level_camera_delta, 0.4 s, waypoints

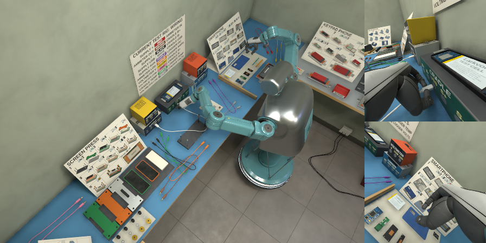R 478 1252 1378, -2 100 -3, -83 0 56, 11, tips 15 28 124, 15 65 125, 6 44 75. L -34 1448 1043, -42 84 34, 68 4 73, 2, tips 18 -34 106, 18 -57 108, 7 -45 62. Base. Camera 1474, -1 85 53, 100 1 0

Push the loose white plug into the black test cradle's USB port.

R499501500500500500501t500499500i499500500m500500500 L494499509501501500498t503480488i505519486m500500501 B500500500
